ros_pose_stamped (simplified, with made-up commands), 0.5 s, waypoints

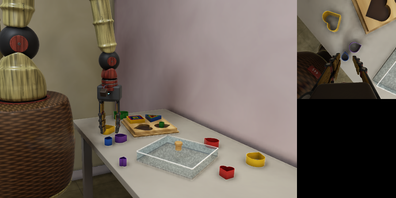R 348 -33 71, 0 1 -100, 80 -60 0, 44. Base. Camera -90 -1054 446, 51 83 -22, 86 -52 2
pose: {position: {x: 0.3485, y: -0.0330, z: 0.0710}, orientation: {x: -0.894, y: -0.449, z: -0.002, w: 0.002}}
gripper: {position: 0.0443}
base: {forward: 0.0000, left: 0.0000, turn_left: 0.000}

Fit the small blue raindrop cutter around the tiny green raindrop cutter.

pose: {position: {x: 0.3391, y: -0.0352, z: 0.0647}, orientation: {x: -0.890, y: -0.455, z: 0.002, w: 0.004}}
base: {forward: -0.0001, left: -0.0002, turn_left: 0.000}
